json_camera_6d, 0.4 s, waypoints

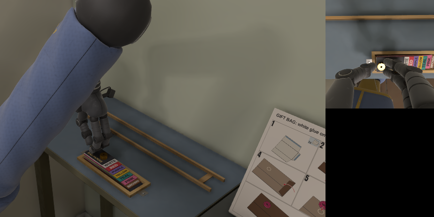R -210 101 1283, -3 87 49, 67 38 -64, 18, tips 0 -21 177, 15 19 178, -15 20 178. Base. Camera 775, 4 -87 -48
{"arm": {"position": [-0.210, 0.101, 1.283], "rotation": [0.743, -0.303, 0.597, 0.668, 0.381, -0.639], "gripper": 0.018, "thumb": [0.000, -0.021, 0.177], "index": [0.015, 0.019, 0.178], "middle": [-0.015, 0.020, 0.178]}, "base": [0.000, 0.000, 0.000]}

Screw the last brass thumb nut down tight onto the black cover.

{"arm": {"position": [-0.213, 0.103, 1.282], "rotation": [0.047, -0.485, 0.873, 0.998, 0.051, -0.025], "gripper": 0.018, "thumb": [0.000, -0.021, 0.177], "index": [0.015, 0.019, 0.178], "middle": [-0.015, 0.020, 0.178]}, "base": [0.000, 0.000, 0.000]}
